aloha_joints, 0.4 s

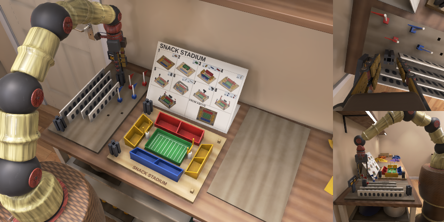R joints -16 37 22 64 0 56 83, 726 195 130, 0 0 -100, -92 -39 0, 43. Torso joints 280. Base. Camera -91 -569 1085, 55 34 -76, 51 -86 -1
[-0.272, 0.647, 0.389, 1.125, 0.001, 0.973, 1.443, 0.33, 0.280, 0.000, 0.000, 0.000]

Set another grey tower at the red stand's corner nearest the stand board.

[-0.278, 0.648, 0.392, 1.127, -0.001, 0.970, 1.549, 0.33, 0.280, 0.000, 0.000, 0.000]
